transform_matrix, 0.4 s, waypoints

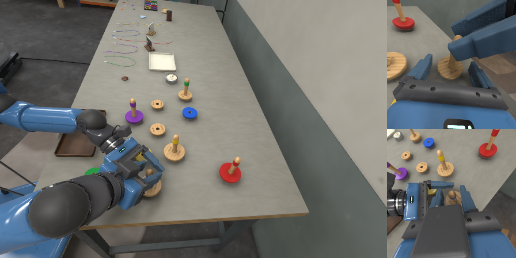R 632 55 101, 39 68 -61, 87 -50 0, 42. L 626 61 39, 80 -46 -39, -50 -87 0, 88. Camera 705 -186 558, 4 67 -74, 99 9 14
right matrix: 0.310 0.866 0.394 0.632 0.531 -0.501 0.683 0.055 0.789 -0.002 -0.615 0.101; gripper: 0.042
left matrix: 0.339 -0.500 0.797 0.626 -0.195 -0.866 -0.461 0.061 0.920 0.001 -0.391 0.039; gripper: 0.088

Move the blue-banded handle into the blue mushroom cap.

right matrix: 0.304 0.866 0.397 0.633 0.537 -0.500 0.680 0.058 0.787 0.006 -0.617 0.089
left matrix: 0.338 -0.500 0.797 0.632 -0.195 -0.866 -0.460 0.057 0.921 0.000 -0.390 0.028
